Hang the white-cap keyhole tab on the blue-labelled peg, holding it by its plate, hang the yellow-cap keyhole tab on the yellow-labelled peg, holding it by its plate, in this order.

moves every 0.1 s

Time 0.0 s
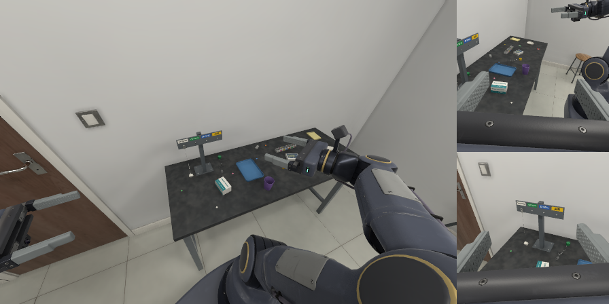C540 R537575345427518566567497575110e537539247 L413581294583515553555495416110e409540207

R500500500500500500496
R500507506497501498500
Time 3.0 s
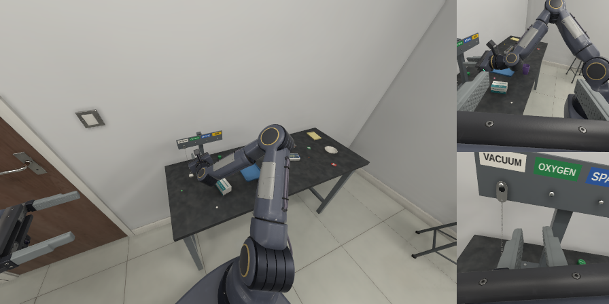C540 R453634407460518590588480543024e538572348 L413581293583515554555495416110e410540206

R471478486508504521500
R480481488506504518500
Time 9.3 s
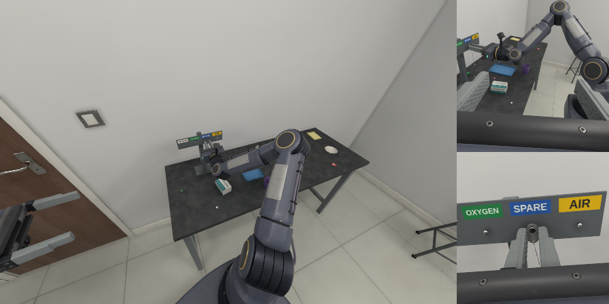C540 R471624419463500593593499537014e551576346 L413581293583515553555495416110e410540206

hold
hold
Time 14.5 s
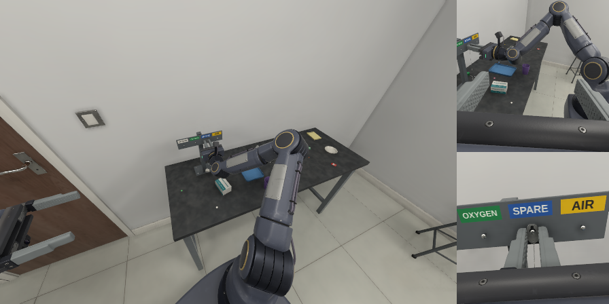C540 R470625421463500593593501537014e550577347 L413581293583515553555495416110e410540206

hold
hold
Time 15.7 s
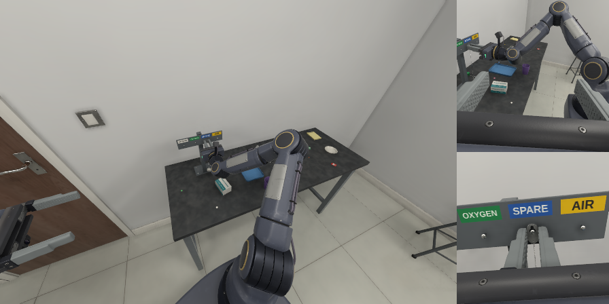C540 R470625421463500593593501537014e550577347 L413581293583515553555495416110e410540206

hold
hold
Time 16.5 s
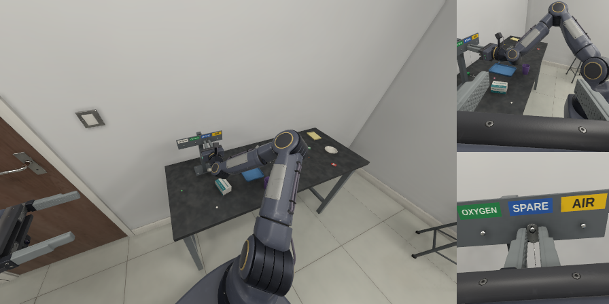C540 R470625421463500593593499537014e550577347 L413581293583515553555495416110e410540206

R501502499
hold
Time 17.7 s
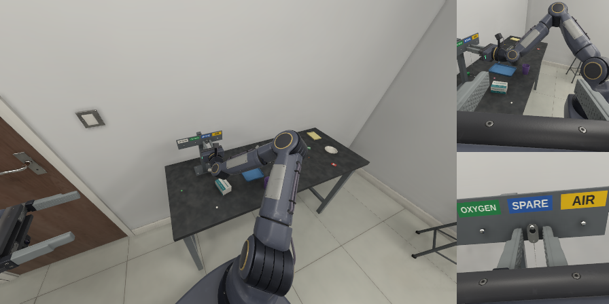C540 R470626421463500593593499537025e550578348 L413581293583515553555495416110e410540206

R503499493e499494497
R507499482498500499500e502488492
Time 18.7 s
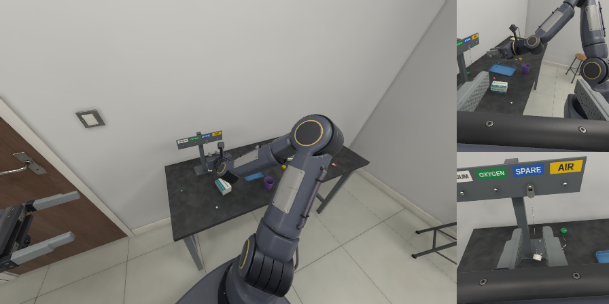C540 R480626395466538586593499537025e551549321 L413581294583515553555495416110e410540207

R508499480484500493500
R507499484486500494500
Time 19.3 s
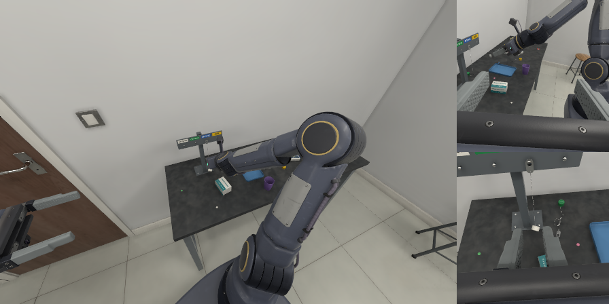C540 R483626389470557576593499537025e547541308 L413581294583515553555495416110e410540207

hold
hold
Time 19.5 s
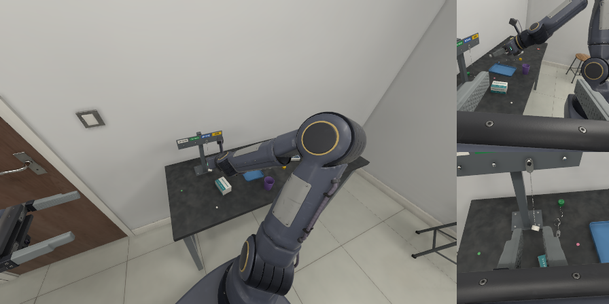C540 R483626388470557576593499537025e547541307 L413581294583515553555495416110e410540207

B500497499
B501488495
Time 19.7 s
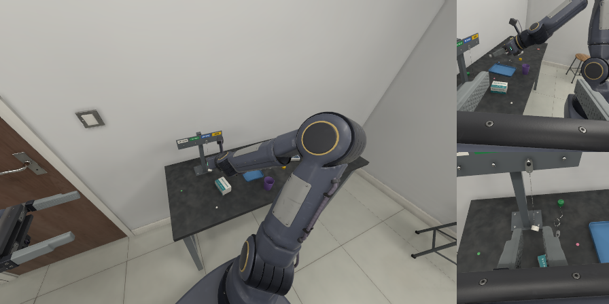C540 R483626389470557576593499537025e547541308 L413581294583515554555495416110e410540207

B502476490
B502463484
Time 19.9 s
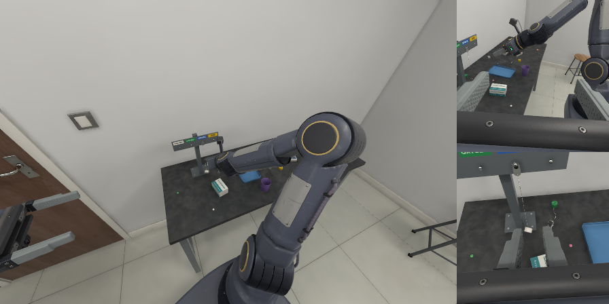C540 R483626389470557577593499537025e546541307 L413581294583515554555495416110e409540206

B502452479
B503444476
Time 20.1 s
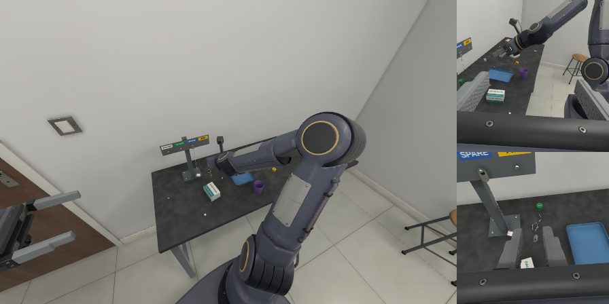C540 R483626389470557576593499537025e545541306 L413581294583515553555495416110e408540204

B503437473
B503434472
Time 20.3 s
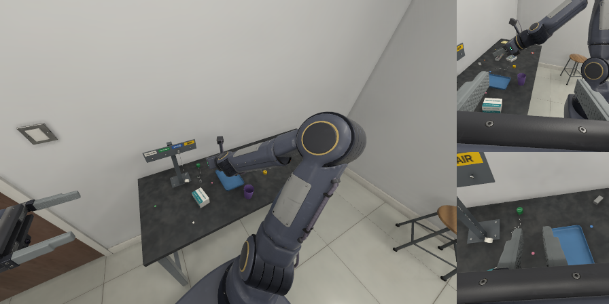C540 R483626388470557576593499537025e544541306 L413581294583515553555495416110e408540203

B503433471
B503435472
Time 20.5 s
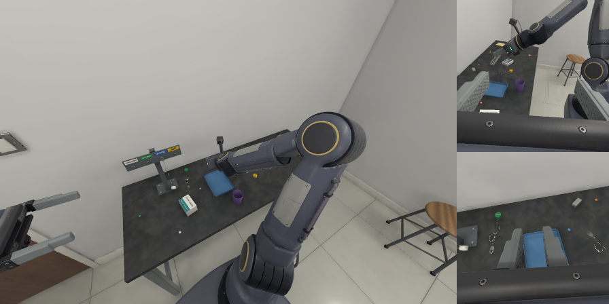C540 R483626388470557576593499537025e544541305 L413581294583515553555495416110e407540203

B503440474
B503448478
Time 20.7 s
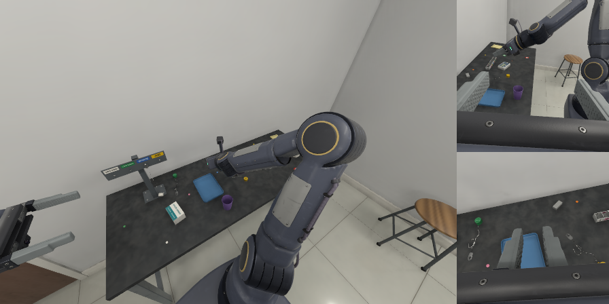C540 R483626388470557576593499537025e544541306 L413581294583515553555495416110e408540204

R499498498500500500500 B503457481
B502470487
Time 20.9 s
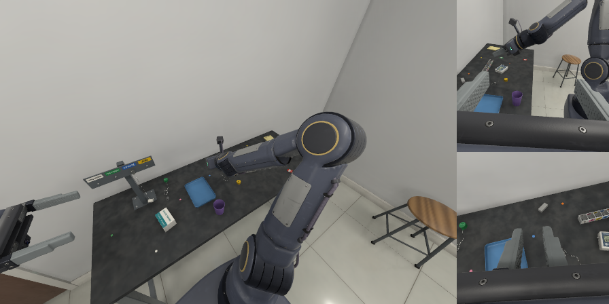C541 R482626388470557576593499537025e545541306 L413581293583515553555495416110e408540204

B501481492
hold
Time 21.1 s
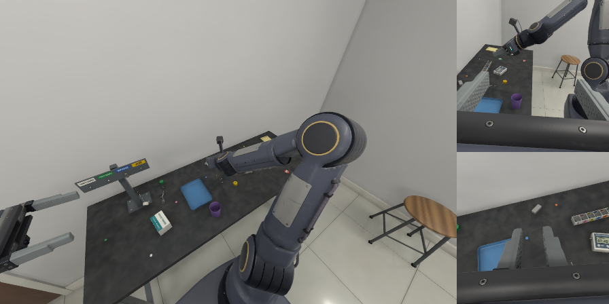C541 R482626388470557576593499537025e546541306 L412581293583515553555495416110e409540206

hold
hold
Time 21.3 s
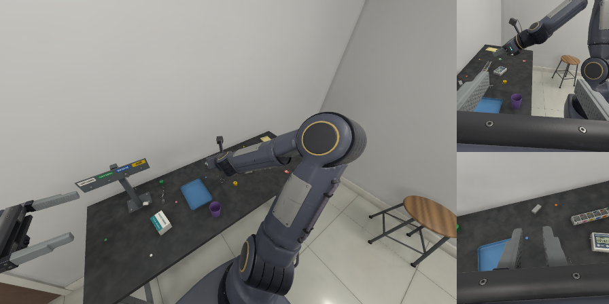C540 R482626388470557576593499537025e547541307 L413581293583515554555495416110e410540207

hold
hold
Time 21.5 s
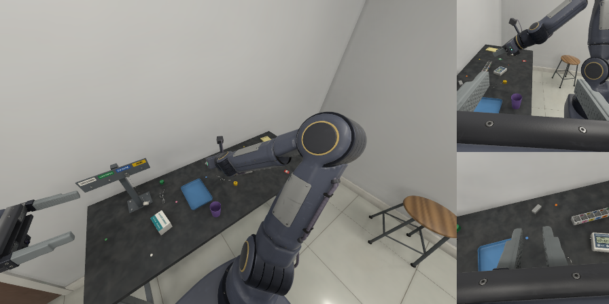C540 R483626388470557576593499537025e547541307 L413581294583515553555495416110e410540207

hold
hold
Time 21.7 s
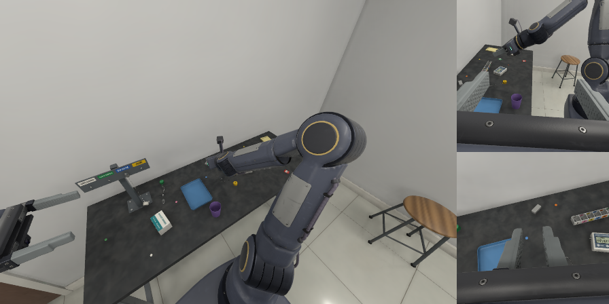C540 R483626388470557576593499537025e547541307 L413581294583515553555495416110e410540207

R500509509500498495500
R499519521499495489500
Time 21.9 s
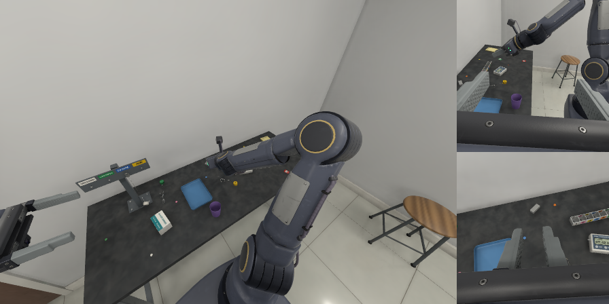C540 R483629391471559576592495539025e547542310 L413581294583515553555495416110e410540207

R498527529495493485500
R498529531492491482500
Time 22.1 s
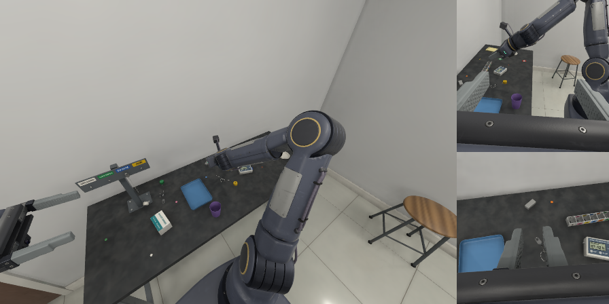C540 R482635398475565571589486544025e546545317 L413581294583515554555495416110e410540207

R498529528489490483500
R498526524488491485500
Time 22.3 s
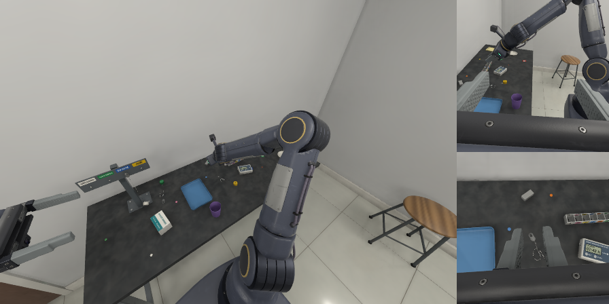C540 R482641403478574564584480551025e543549324 L413581294583515554555495416110e410540207

R499525521486491486500
R499528519484490486500
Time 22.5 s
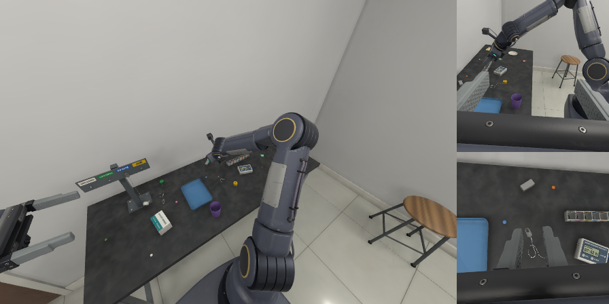C540 R481646408482582554578478559025e541553331 L413581294583515554555495416110e410540207

R499534519480488485500
R499542518476486485500
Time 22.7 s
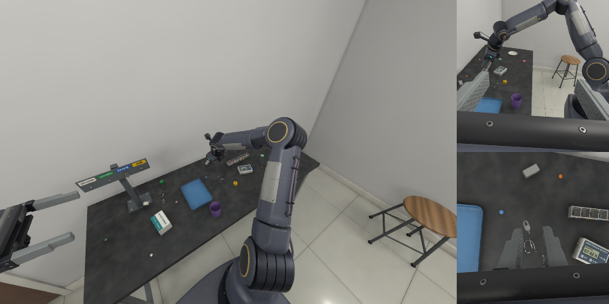C540 R481653412487591540570480568025e541561339 L413581294583515554555495416110e410540207

R498549515473485486500
R499552510475486488500
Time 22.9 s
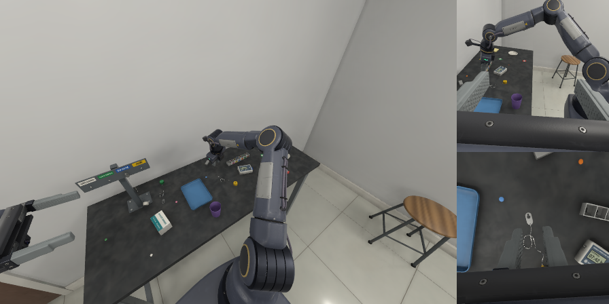C541 R481664415493598520561488578025e537574349 L413581293583515554555495416110e410540206

R500552504479488491500
R501548501485491493500
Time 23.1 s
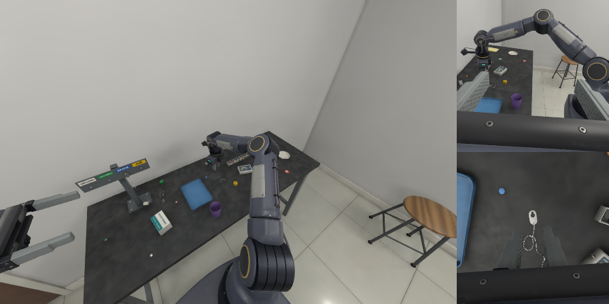C541 R481676416498600505554497584025e532587356 L413581293583515554555495416110e410540206

R501537500492495496500
R501524500497498498500
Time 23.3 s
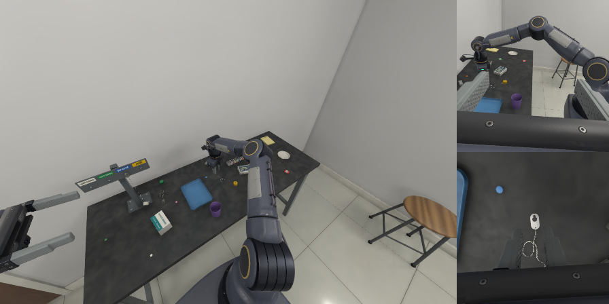C541 R481683416500600500552500586025e528595359 L413581293583515554555495416110e410540206

R501510500
hold
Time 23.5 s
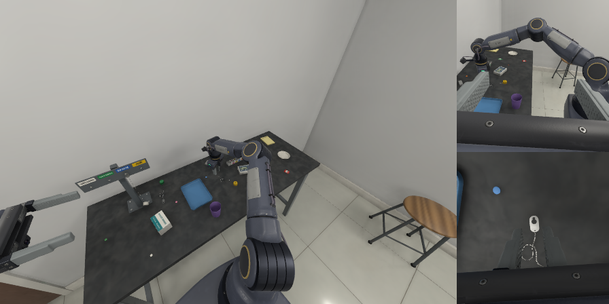C540 R481684416500600500552500586025e527597359 L413581293583515553555495416110e410540206

hold
hold
R502507499
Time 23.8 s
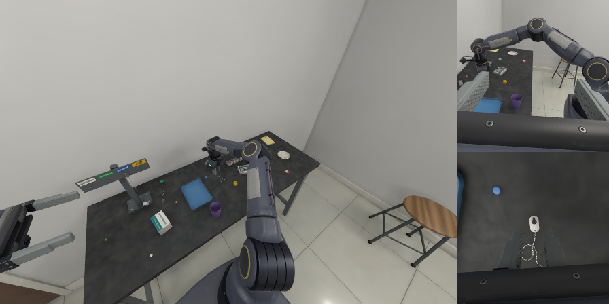C540 R481684416500600500552500586025e527597359 L413581293583515553555495416110e410540206

R503515499
R503518499
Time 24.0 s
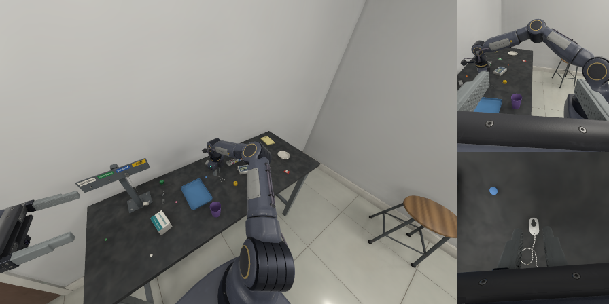C540 R481688416500600500552500586025e527598360 L413581293583515553555495416110e410540206

R502516500
R501512500
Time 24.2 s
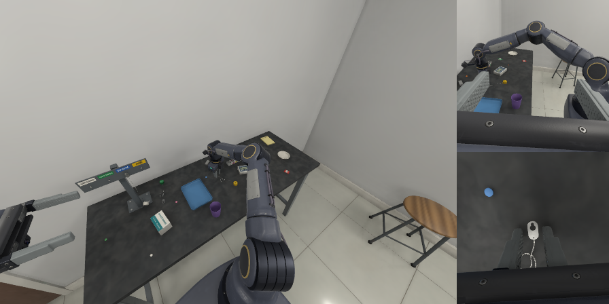C541 R482692416500600500552500586025e527601360 L413581293583515553555495416110e410540206

R501509499
hold
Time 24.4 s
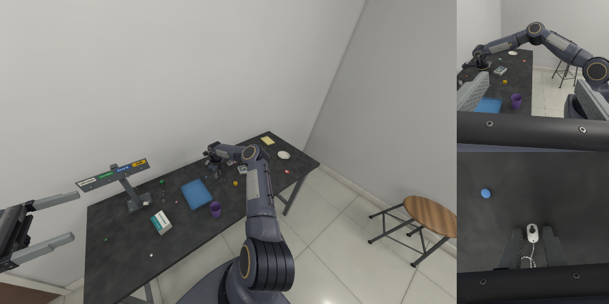C540 R482693416500600500552500586025e527602361 L413581293583515553555495416110e410540206

hold
R500500499
R500500499500500500475
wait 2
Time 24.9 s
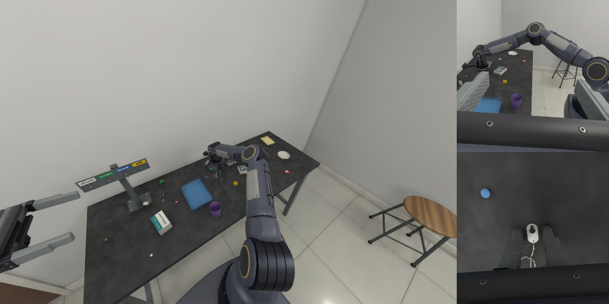C540 R482693416500600500552500586025e527602361 L413581293583515553555495416110e410540206

hold
hold
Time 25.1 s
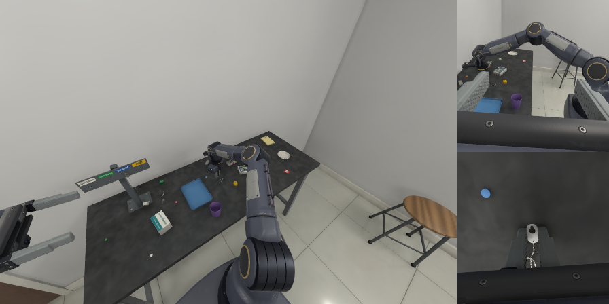C540 R482693416500600500552500586013e527602361 L413581293583515553555495416110e410540206

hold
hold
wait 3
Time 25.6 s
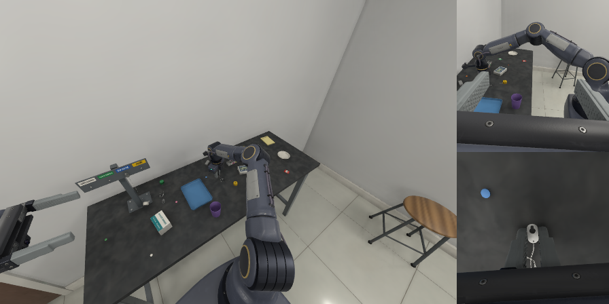C540 R482693416500600500552500586014e527602361 L413581293583515553555495416110e410540206

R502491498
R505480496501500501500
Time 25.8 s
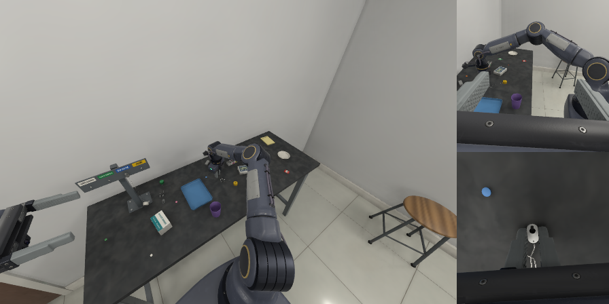C541 R482691416500600500552500586014e527601360 L413581293583515553555495416110e410540206

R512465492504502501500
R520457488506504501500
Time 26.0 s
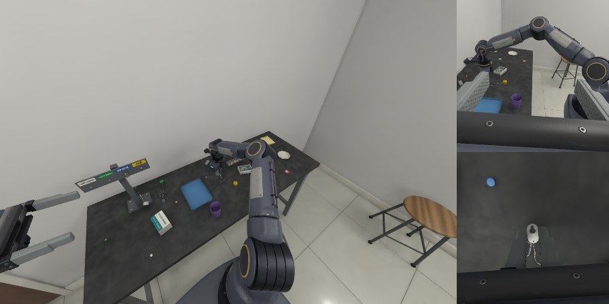C541 R485684414499600504553497585014e531595359 L413581293583515553555495416110e410540206

R528451484508506501500
R534451480510507502500
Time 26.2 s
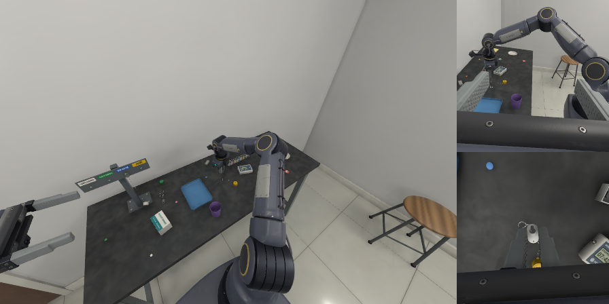C540 R491674411499599510557492582014e538584354 L413581293583515553555495416110e410540206

R536453477512508503500
R538452477515509503500
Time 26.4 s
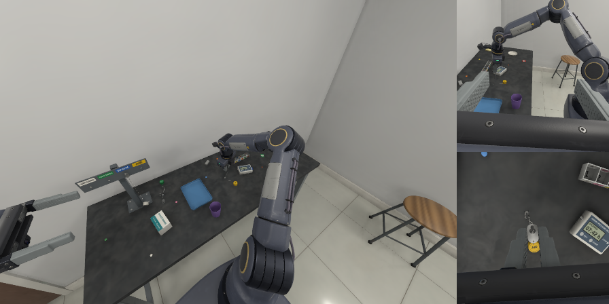C540 R499665406498598520562486577014e545572346 L413581293583515553555495416110e410540206

R534451479518509504500
R530447481521510506500
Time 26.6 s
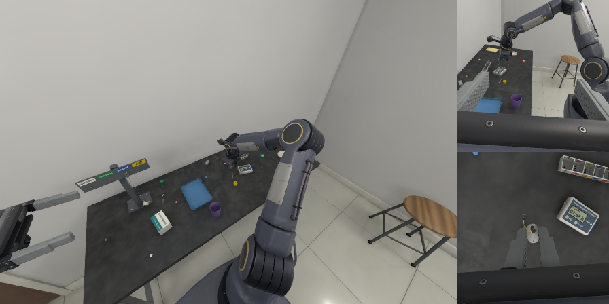C540 R505654402496594534567477570014e550561335 L413581293583515553555495416110e410540206

R523442485524510507500
R516439489525509507500
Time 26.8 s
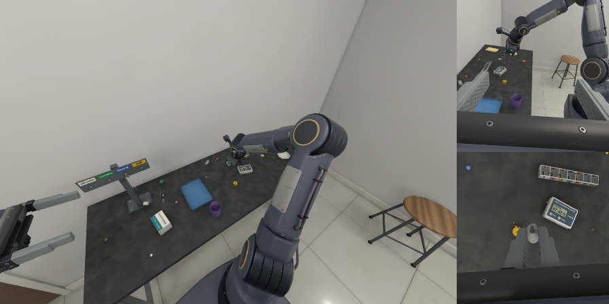C540 R510642400495586550573469560014e551550321 L413581294583515553555495416110e409540207

R508435493525508508500
R500436494522507509500
